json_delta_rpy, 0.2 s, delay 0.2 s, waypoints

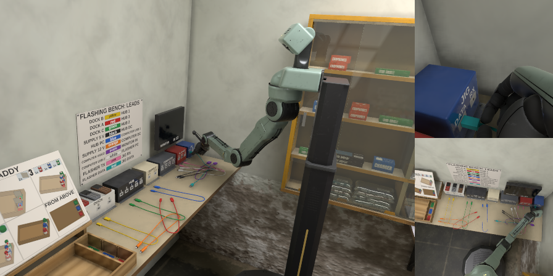R 688 -482 32, 60 2 -80, -5 -100 -6, 0, tips 22 44 127, 25 67 129, 8 54 83, -13 50 74. Base. Camera -82 1369 817, 33 -89 -31, -93 -37 7

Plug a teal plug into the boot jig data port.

{"arm": {"position": {"x": 0.5, "y": -1.7, "z": 0.4}, "rotation": {"roll": -0.1, "pitch": 0.1, "yaw": 0.1}, "grip": 0.06, "thumb": {"thumb_x": 0.4, "thumb_y": -6.1, "thumb_z": 1.6}, "index": {"index_x": -1.7, "index_y": 8.2, "index_z": 1.8}, "middle": {"middle_x": -0.2, "middle_y": -1.1, "middle_z": 6.9}, "ring": {"ring_x": 0.0, "ring_y": -1.1, "ring_z": 5.1}}}
